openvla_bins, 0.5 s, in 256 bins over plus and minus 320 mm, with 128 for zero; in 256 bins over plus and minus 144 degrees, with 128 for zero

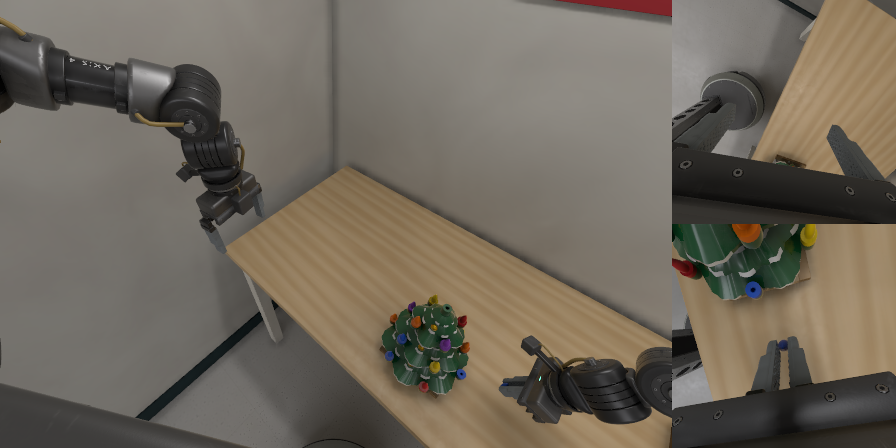R 374 355 634, -25 46 85, 69 -53 49, 11. L -206 10 636, 0 67 74, 52 -63 58, 110. Base. Camera 814, 0 -67 -74

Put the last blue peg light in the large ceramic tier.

102 117 134 128 128 128 19 128 128 128 128 128 128 255 128 128 128
